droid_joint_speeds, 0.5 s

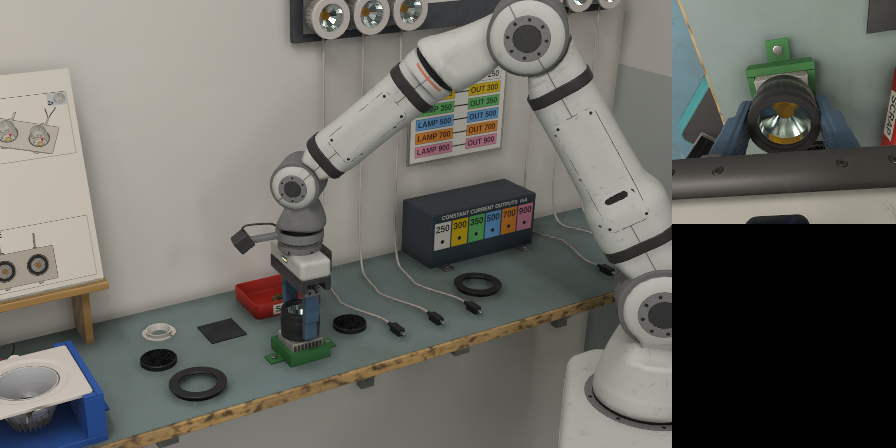R joints -3 25 108 0 47 141, 561 27 53, 0 0 -100, 67 -74 0, 57. Torso joints 432. Camera 183 1211 724, 24 -89 -38, -96 -27 0

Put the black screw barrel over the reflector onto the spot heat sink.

[0.00, 0.00, 0.00, 0.00, 0.00, 0.06, 0.34, 0.000]
